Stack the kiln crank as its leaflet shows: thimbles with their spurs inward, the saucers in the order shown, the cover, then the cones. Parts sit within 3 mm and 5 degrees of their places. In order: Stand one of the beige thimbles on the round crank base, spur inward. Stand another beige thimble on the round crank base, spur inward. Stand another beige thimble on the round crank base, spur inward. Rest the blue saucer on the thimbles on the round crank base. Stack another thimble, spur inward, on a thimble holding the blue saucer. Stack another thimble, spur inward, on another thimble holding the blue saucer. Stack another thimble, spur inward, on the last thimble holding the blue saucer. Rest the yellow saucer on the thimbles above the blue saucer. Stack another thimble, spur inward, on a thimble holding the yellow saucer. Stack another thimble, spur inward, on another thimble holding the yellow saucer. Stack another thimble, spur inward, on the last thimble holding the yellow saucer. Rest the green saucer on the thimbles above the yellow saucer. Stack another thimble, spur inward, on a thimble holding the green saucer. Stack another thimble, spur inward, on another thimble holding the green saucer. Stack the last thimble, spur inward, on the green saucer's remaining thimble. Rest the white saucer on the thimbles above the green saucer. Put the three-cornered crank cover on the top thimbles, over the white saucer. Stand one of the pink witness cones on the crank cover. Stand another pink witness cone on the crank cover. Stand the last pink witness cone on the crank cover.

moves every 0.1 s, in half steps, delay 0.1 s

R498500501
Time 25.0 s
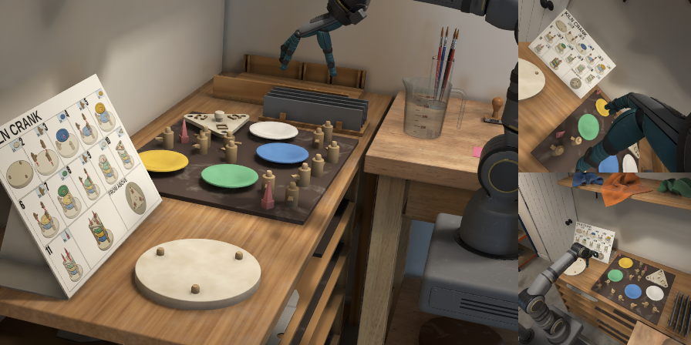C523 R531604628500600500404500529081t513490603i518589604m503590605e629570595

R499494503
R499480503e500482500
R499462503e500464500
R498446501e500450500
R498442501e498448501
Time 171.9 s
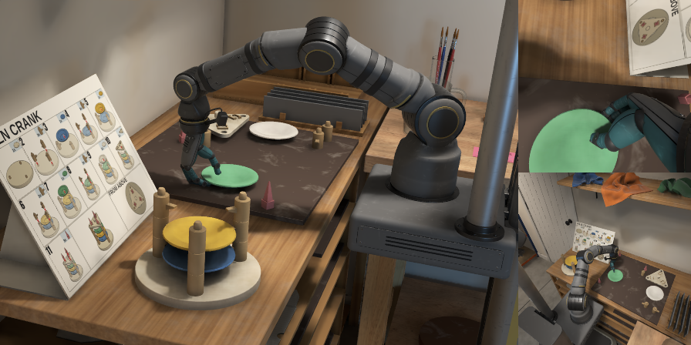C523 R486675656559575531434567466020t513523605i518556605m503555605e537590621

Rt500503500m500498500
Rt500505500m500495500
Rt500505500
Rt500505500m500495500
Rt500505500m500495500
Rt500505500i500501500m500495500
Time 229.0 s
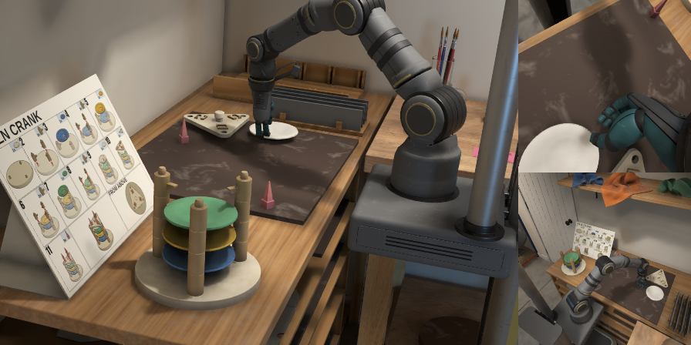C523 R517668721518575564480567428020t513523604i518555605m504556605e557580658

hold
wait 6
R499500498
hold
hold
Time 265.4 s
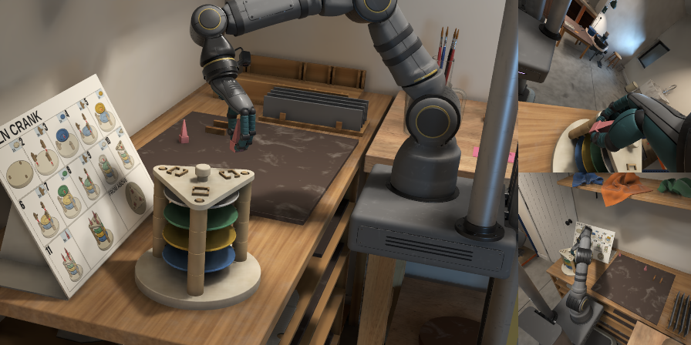C523 R499627584500600500552500415015t513524604i518552605m503552605e556569628

R496510428
R499516456498502501500
R499518479
R500516496
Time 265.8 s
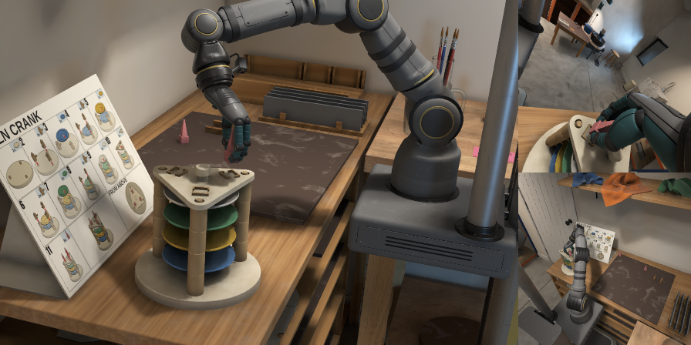C523 R498628570501600501551500414015t513524604i518552605m503552605e552572623

R500512500
R499508503
hold
hold
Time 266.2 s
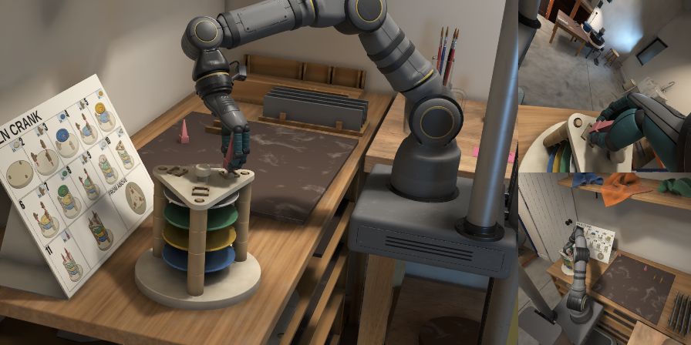C523 R498630569500600500550500414015t513524604i518552605m503552605e551573623

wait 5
R499500503499500498500
R498502504499498498500
hold
hold
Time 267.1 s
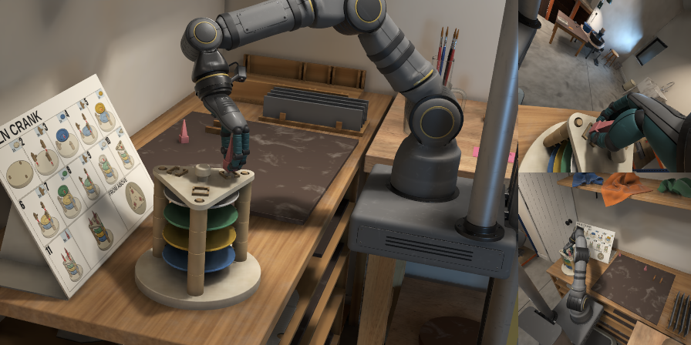C523 R497631569501600500550500414015t513524604i518552605m503552605e551573623

R499502503
R499504503
R499508503
R501510502
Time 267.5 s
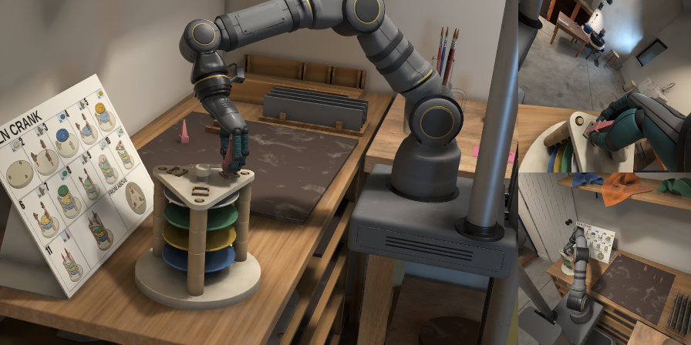C523 R497631569501600500551499414015t513524604i518552605m503552605e551573623

R501510502
R501508502
R499506503
hold
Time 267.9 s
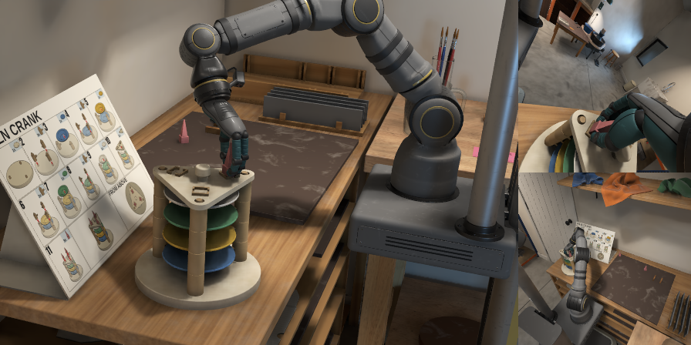C523 R497633569501600500551499414015t513524604i518552605m503552605e550574623

hold
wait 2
R499498503
hold
hold
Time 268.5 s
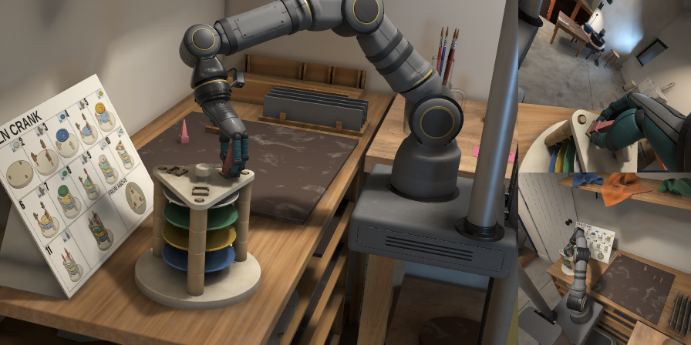C523 R497633569501600500551499414015t513524604i518552605m503552605e550574624

hold
R501500502t500512497i499492498m501496499
Rt500505499i499497499m500498500
Rt500499500i500501500m499500500
Rm500501500
